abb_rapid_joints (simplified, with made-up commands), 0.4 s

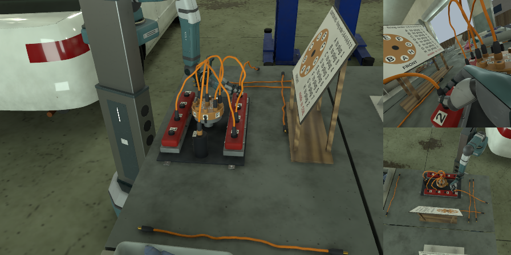R joints 95 71 112 -75 73, 42 -581 949, 51 -76 -41, -82 -57 5, 2, tips 17 34 124, 17 58 125, 6 46 63. Torso joints 810. Base. Camera -1194 -1202 1660, 68 49 -55, 54 -84 -7
MoveAbsJ [95.4,70.6,111.6,-75.0,72.6], v10, fine, tool0;
g_MoveTo 2.4;
Set_thumb [16.6,34.3,123.7];
Set_index [16.6,58.0,125.1];
Set_middle [6.5,45.5,62.7];
Set_torso [810.1];
Set_base [0.0,0.0,0.0];

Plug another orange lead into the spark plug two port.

MoveAbsJ [95.4,71.3,111.0,-75.0,72.7], v10, fine, tool0;
g_MoveTo 0.0;
Set_thumb [20.3,64.3,109.7];
Set_index [21.9,28.2,109.6];
